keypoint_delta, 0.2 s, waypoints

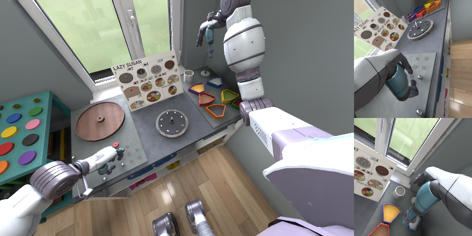R 160 350 715, 1 100 0, -37 1 93, 119, tips 21 -14 152, 30 130 154, 6 130 155. L -307 628 141, 0 100 0, -40 0 -92, 11, tips 24 -36 134, 26 -80 135, 8 -55 93. Base. Head -22 56. Camera 673, 0 83 55, 100 0 0

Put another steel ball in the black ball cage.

Rt500500500 L509511501500500500500500500t500500500i500500500m500500499 B500500500 E501500
